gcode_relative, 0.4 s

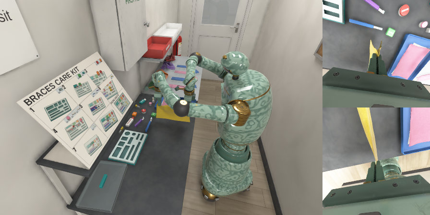R 402 82 169, -1 -1 -100, 0 -100 1, 2. L 598 84 170, -2 -3 -100, 1 -100 3, 2. Base. Camera 354 1048 887, 19 -78 -60, -97 -24 0

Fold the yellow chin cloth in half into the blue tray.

T1 G91 G1 X0.0 Y-0.4 Z0.0 A0.0 B0.0 C0.0 S0.0
T2 G91 G1 X0.0 Y-0.4 Z0.0 A0.0 B0.0 C0.0 S2.6
M100 (base) 6.9 -106.4 0.0
